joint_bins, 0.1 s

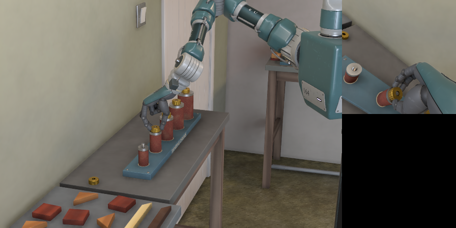R joints -53 133 35 121 57 -63 112, 516 -229 105, 0 1 -100, 86 -51 -1, 20, tips 10 29 124, 25 62 124, 5 65 125, -10 42 56, -22 42 51. Torso joints 666. Base. Camera 895 1415 752, -24 -91 -34, -97 25 0

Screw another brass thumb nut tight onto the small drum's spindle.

128 128 128 128 128 128 128 14 129 128 128 128 128 128 128 128 128 128 128 128 128 128 128 128 128 128 128
